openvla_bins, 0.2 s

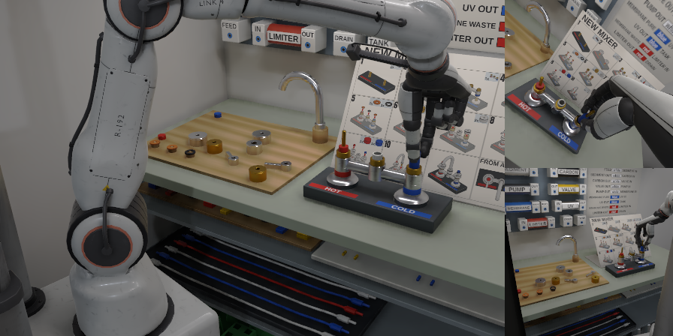R 308 -36 1078, 3 91 42, 47 -38 79, 9, tips 21 52 176, 34 83 178, 9 80 178, -15 61 79, -31 59 72. Base. Camera 587, -4 -90 -43

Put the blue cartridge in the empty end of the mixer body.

127 132 127 138 130 123 0 128 128 128 128 128 128 128 128 128 128 128 128 128 128 128 128 128 128
